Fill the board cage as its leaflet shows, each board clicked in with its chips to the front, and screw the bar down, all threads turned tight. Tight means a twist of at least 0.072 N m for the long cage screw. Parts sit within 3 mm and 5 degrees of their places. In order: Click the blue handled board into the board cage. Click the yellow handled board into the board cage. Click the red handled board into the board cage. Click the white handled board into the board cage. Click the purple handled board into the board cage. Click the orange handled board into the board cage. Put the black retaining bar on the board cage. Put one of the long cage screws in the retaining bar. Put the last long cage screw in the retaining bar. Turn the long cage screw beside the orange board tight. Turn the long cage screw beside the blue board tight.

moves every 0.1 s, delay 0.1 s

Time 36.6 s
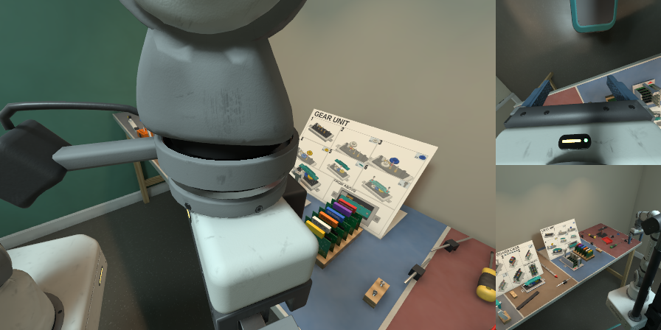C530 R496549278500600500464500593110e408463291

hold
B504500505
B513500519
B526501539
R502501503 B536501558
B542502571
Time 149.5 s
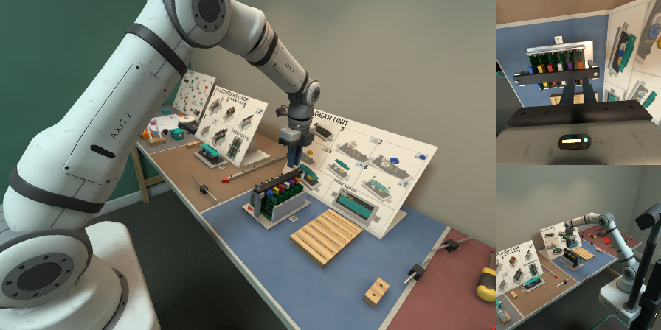C530 R538590409500600500573500568015e477491352

R487499490500438500500
R487499490499439500500
R487500490499439500500
R487500489500439500500
R487500489500439500500
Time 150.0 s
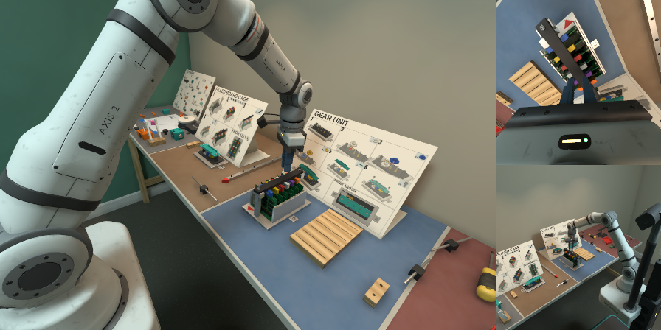C530 R531590404500600500474500597015e473486348

R487500489500439500500
R487500490499438500500
R487500490499438500500
R487499489500439500500
R487499489500439500500
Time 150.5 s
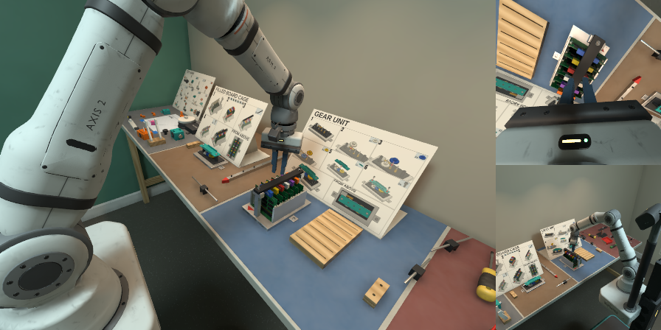C530 R525590398500600500403500523015e468482345

R487499489500439500500
R487500490500439500500
R487500489500439500500
R488500489500438500500
R487500489500438500500
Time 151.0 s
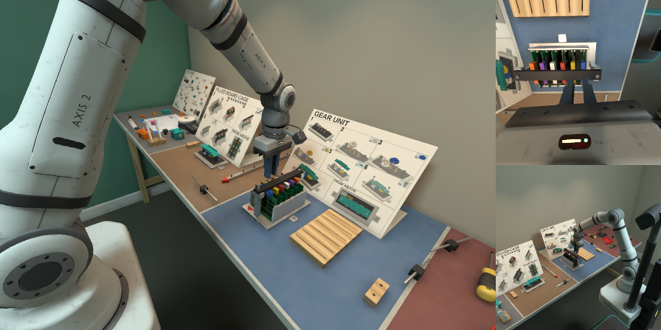C530 R518590393500600500433500425015e464478341

R487500490500439500500
R487500490500440500500
R488500490500443500500
R490502491500449500500
R493507494500466500500
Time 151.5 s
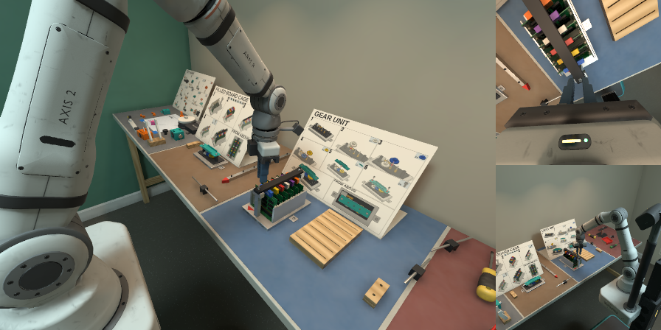C530 R512591388500600500531500405015e459475337

R496511497500482500500
R499509499
hold
hold
hold
R500504500
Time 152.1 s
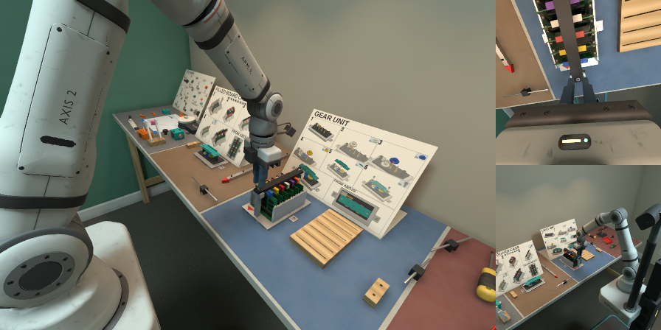C530 R510594387500600500553500415015e460475337

R500508500
R500510500
R500508500500500500485
R499505500
hold
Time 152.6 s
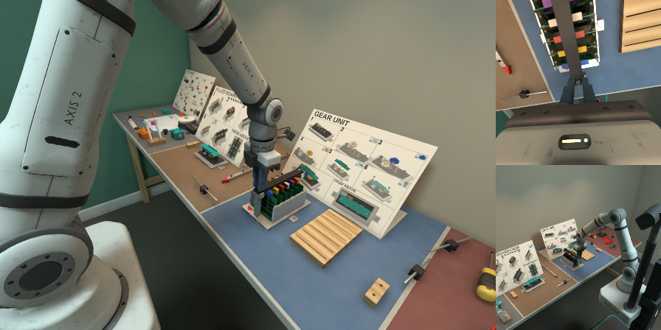C530 R510597387500600500553500415015e461476339

R500500500
R500500499500504500500
R500500499500524500500
R500500499500547500500
R500500499500561500500
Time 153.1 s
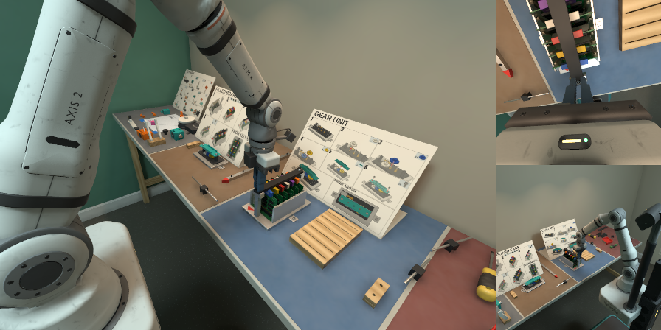C530 R510598387500600500542500409008e461476339

R500500499499564500500
R500500499499564500500
R500500499499564500500
R500500499500564500500
R500500499500564500500
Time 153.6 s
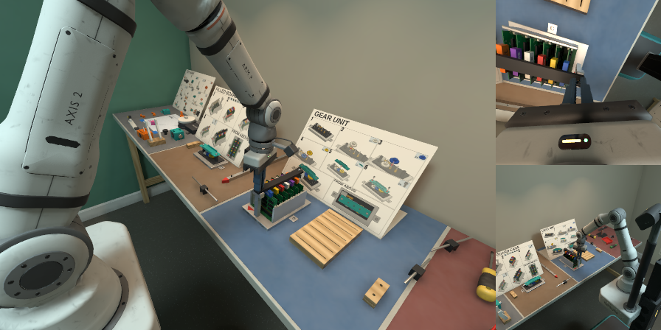C530 R510598387500600500438500421008e461476339

R500500499500564500500
R500500499500564501500
R500500499500564501500
R500500499499564500500
R500500499499564500500
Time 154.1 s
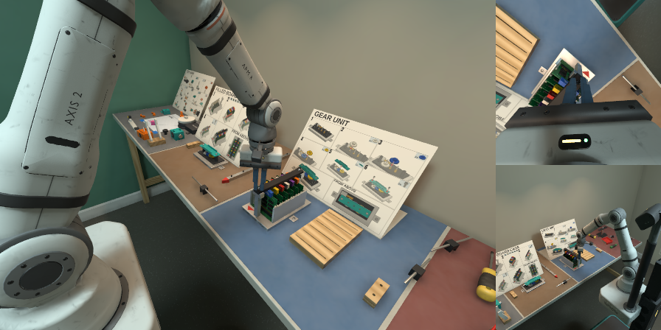C530 R510598387500600501402500522008e461476339

R500500499500564500500
R500500499500564500500
R500500499500564501500
R500500499500564501500
R500500499500564500500
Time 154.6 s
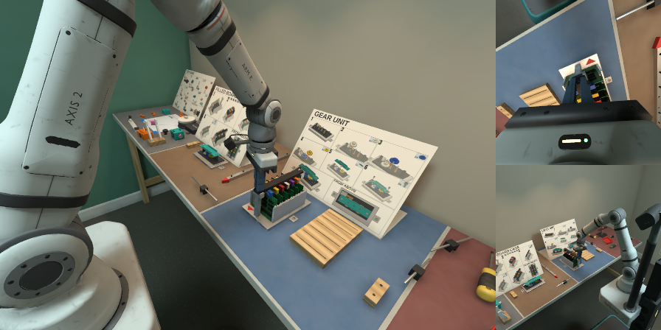C530 R510598387500600500478500597008e461476339

R500499499499563500500
R500499499500563500500
R500499499500564500500
R500499499500564500500
R500499499499564500500
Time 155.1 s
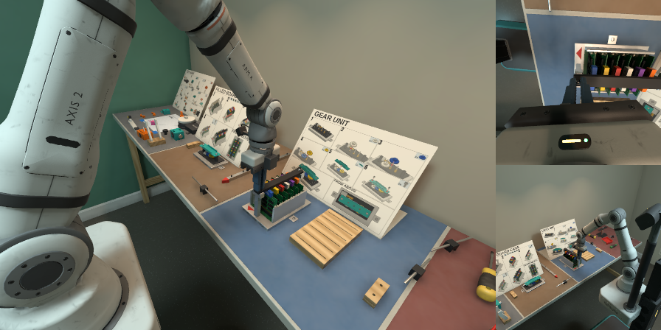C530 R510598387500600500578500563008e461476339

R500499499499564500500
R500499499500564500500
R500499499500560500500
R500499499500539500500
hold
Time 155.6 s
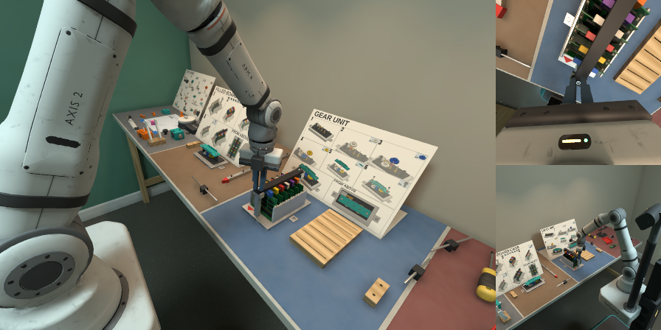C530 R510598387500600500591500458008e461476339

R500499499500503500500
hold
hold
R500499499499499500510
R500499499499499500507
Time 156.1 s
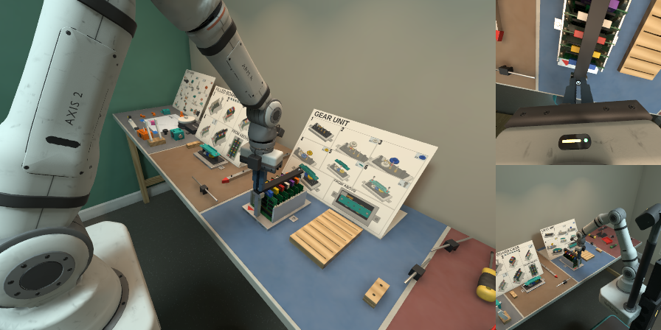C530 R510598387500600501584500445008e461476339

hold
hold
R500500501500496500500
R500500500501475500500
R500500500501452500500
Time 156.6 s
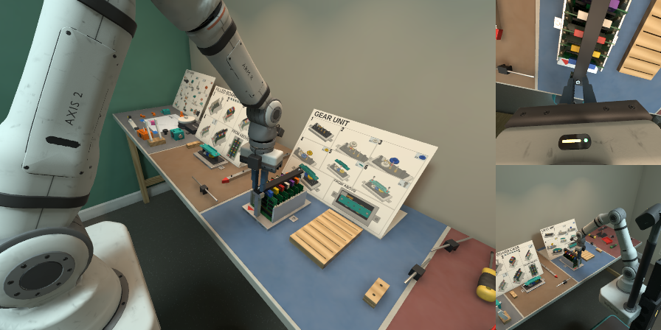C530 R510598387500600500585500447015e461476339

R500500500500439500500
R500500500500436500500
R500500500500436500500
R500499500500436500500
R500499500500436500500
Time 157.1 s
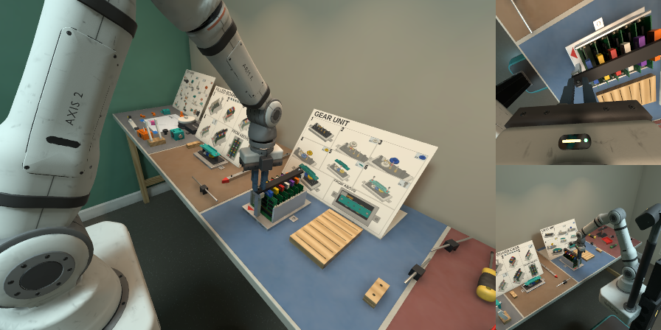C530 R510598387500600500591500542015e461476339

R500500500500436500500
R500500500500436500500
R500500500500436500500
R500500500500436500500
R500500500500436500500
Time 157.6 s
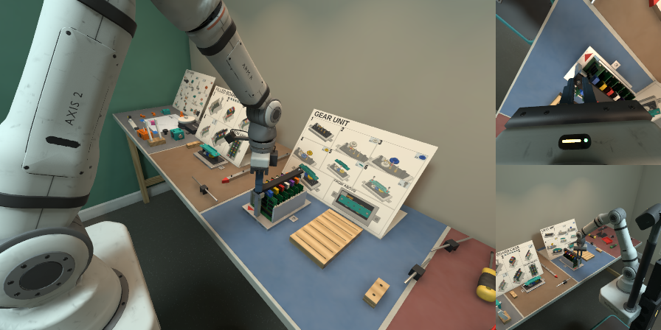C530 R510598387500600500502500600015e461476339

R500500500500436500500
R500499500500437500500
R500499500500437500500
R500500499500436500500
R500500500500436500500
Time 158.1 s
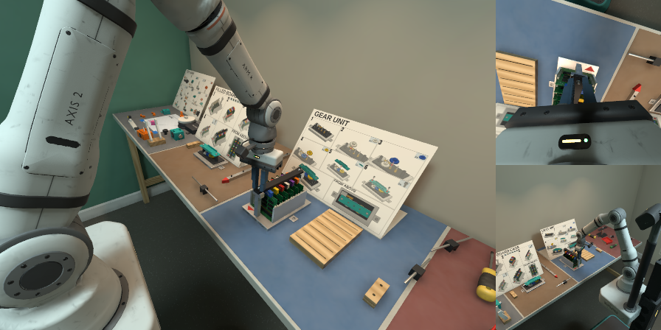C530 R510598387500600500411500545015e461476339

R500500500500436500500
R500500500500436500500
R500500500500436500500
R500500500500436500500
R500499500500436500500
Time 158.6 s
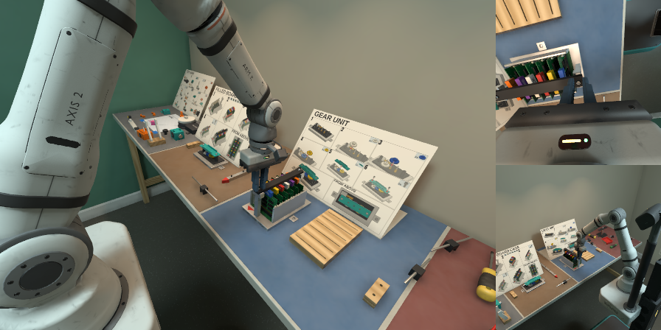C530 R510598387500600500421500439015e461476339

R500499500500436500500
R500500500501436500500
R500500500501436500500
R500500499500440500485
R500499500500461499500
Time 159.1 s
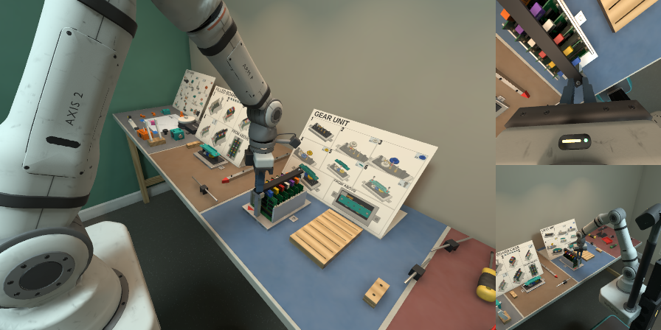C530 R510598387500600500521500402015e461476339

R499500500
R500500499500498500500
R500500499500504501500
R500500499500525500500
R500500499500548500500
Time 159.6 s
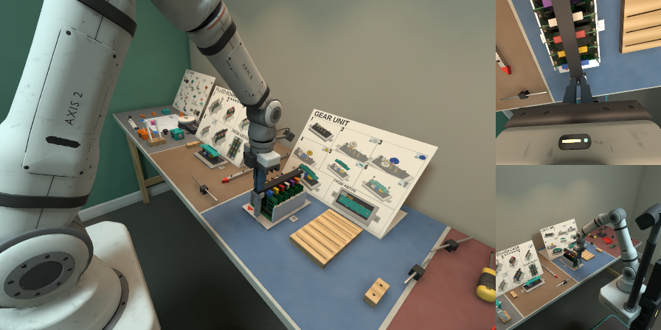C530 R510598387500600500552500414008e461476339

R500500499500561500500
R500500499500564500500
R500500499499564500500
R500500499499564501500
R500500499500564501500
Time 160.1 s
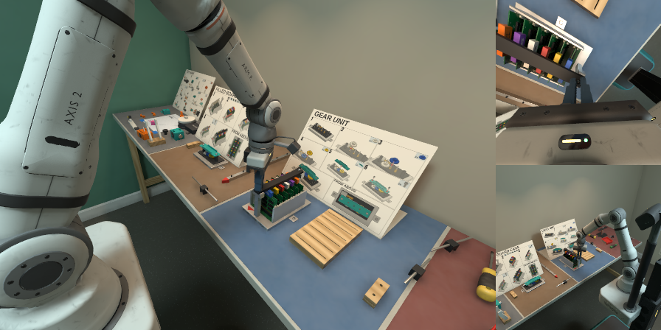C530 R510598387500600500457500410008e461476339

R500500499500564500500
R500500500499564500500
R500500500499564500500
R500500500500564500500
R500500500500564500500
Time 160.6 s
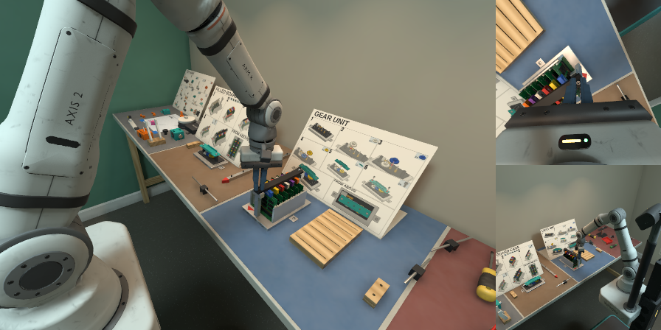C530 R510598387500600500400500500008e461476339

R500500500500564500500
R500500500500564500500
R500500500500564500500
R500500499500564500500
R500500499500564500500
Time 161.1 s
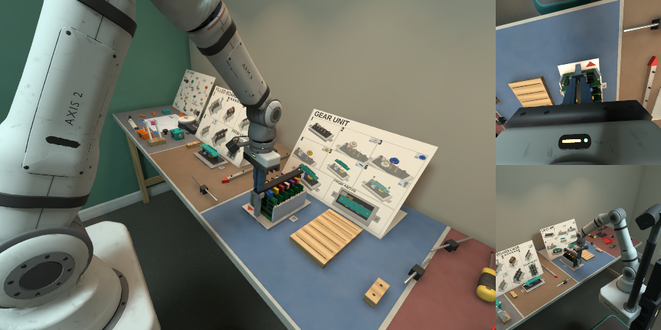C530 R510598387500600500457500590008e461476339

R500500499500564500500
R500500499500564500500
R500500499500563500500
R500500499500563500500
R500500499500564500500
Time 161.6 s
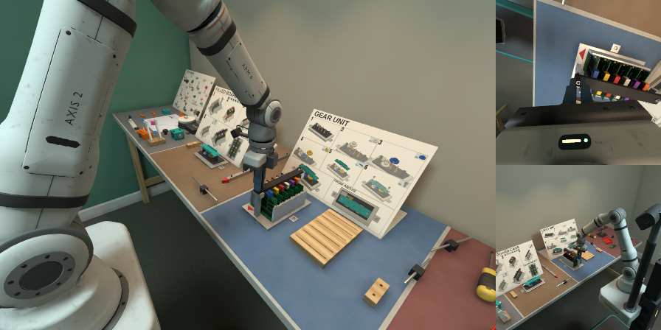C530 R510598387500600500562500578008e461476339

R500500499500564500500
R500500499500564500500
R500499499500564500500
R500499499500560500500
R500499499499539501500
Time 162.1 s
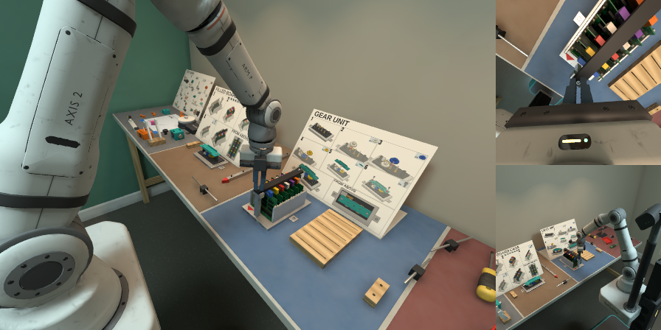C530 R510598387500600501598500478008e461476339

R500499499499516501500
R500499499500503500500
hold
hold
R500499499500499500510
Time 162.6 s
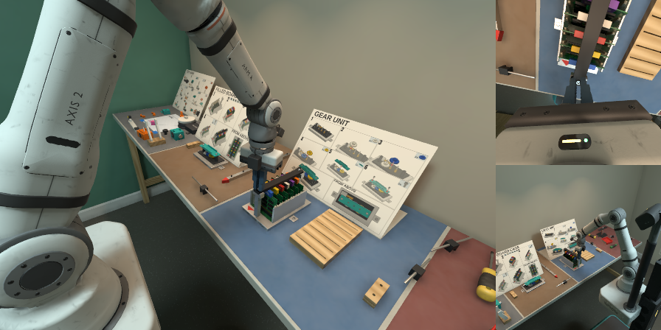C530 R510598387500600500584500445008e461476339

R500499499500499500508
hold
hold
R500500500499496500500
R500500500500475500500
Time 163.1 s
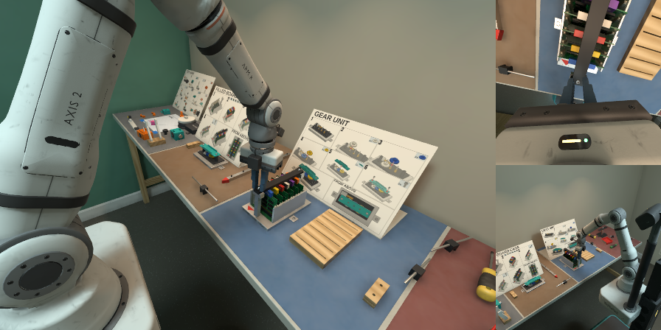C530 R510598387500600500584500446016e461476339

R500500500500452500500
R500500500500439500500
R500500500500436500500
R500500500500436500500
R500500500500436500500
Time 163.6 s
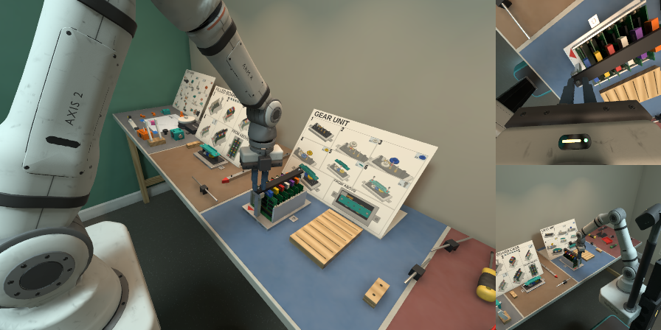C530 R510598387500600500595500531016e461476339

R500500500500436500500
R500500500500436500500
R500499500500436500500
R500499500500436500500
R500500500500436500500
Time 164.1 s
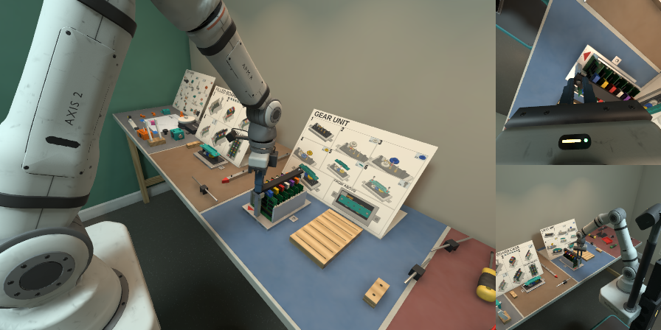C530 R510598387500600500513500599016e461476339

R500500500500437500500
R500500500500437500500
R500500500500436500500
R500500500500436500500
R500500500500436500500
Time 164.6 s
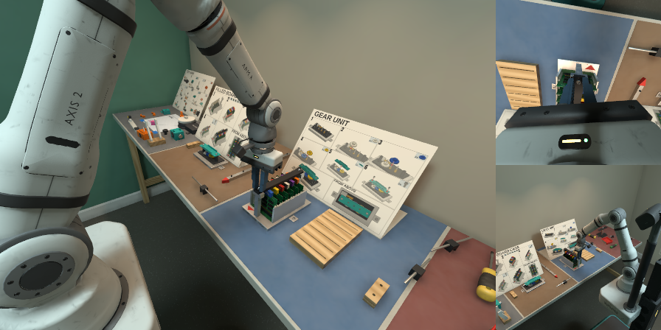C530 R510598387500600500416500555016e461476339

R500499500500436500500
R500499500500436500500
R500500500500436500500
R500500500500436500500
R500500500500436500500
